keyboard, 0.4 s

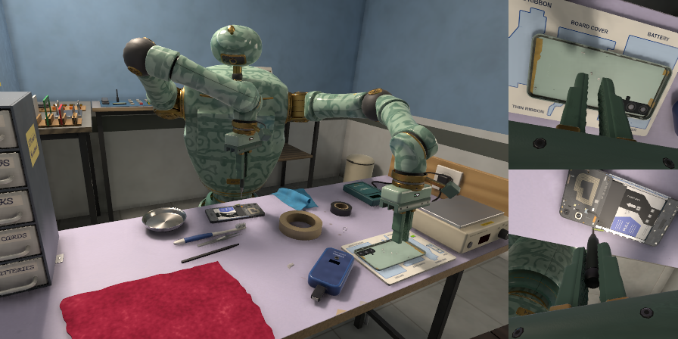R -18 311 821, -1 100 0, -60 -1 -80, 11. L 353 366 608, 4 99 -11, -88 -2 -47, 12. Base. Camera 419, 2 34 94, 100 -5 0

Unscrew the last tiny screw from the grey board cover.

R> r7 s1 x11
